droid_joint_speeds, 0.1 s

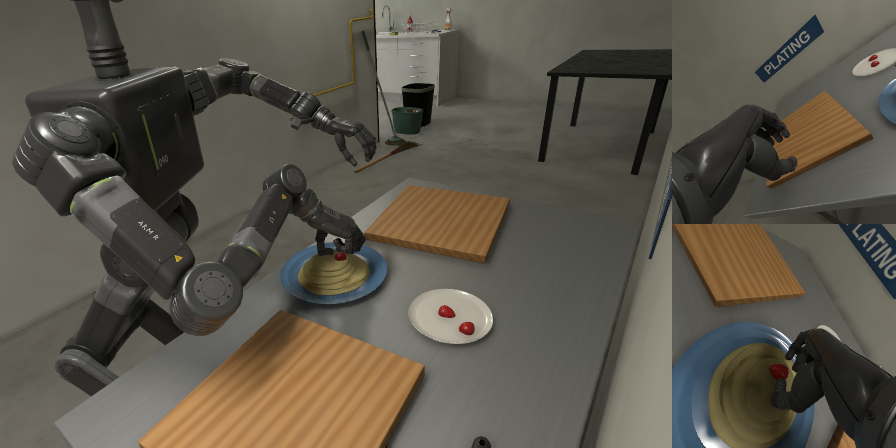R joints 45 17 -70 110 15 -91 65, 412 19 58, 0 0 -100, 99 17 0, 19, tips 17 23 106, 17 71 108, 6 44 74, -10 40 66, -22 39 60. L joints 105 92 -122 123 43 -17 41, 440 341 177, 38 -14 -91, -85 32 -41, 32, tips 15 -23 124, 21 -70 125, 4 -71 125, -13 -71 122, -28 -72 110. Torso joints 325. Base. Camera 547 -786 579, -15 87 -47, 99 13 -8

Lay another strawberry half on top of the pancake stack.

[0.22, -0.03, 0.23, 0.18, 0.28, -0.31, -0.15, 0.79, 0.003, -0.017, 0.001, 0.000, 0.000, 0.000, 0.000, 0.000, 0.000, 0.000, 0.000, 0.000, 0.000, 0.000, 0.000, 0.00, 0.00, 0.00, 0.00, 0.00, 0.00, 0.00, 0.66, 0.000, 0.000, 0.000, 0.000, 0.000, 0.000, 0.000, 0.000, 0.000, 0.000, 0.000, 0.000, 0.000, 0.000, 0.000, 0.000, 0.000, 0.000, 0.00]
